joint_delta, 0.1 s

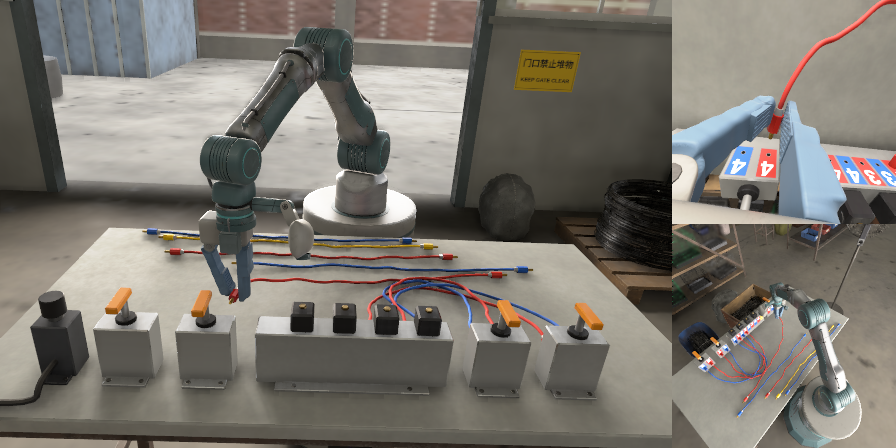R joints 24 41 76 1 63 -16, 627 -254 879, 0 3 -100, 14 99 3, 13. Torso joints 62. Base. Camera 1417 -108 1369, -91 2 -40, 1 100 4

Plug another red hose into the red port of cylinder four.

R491539457489495456494 B500500500
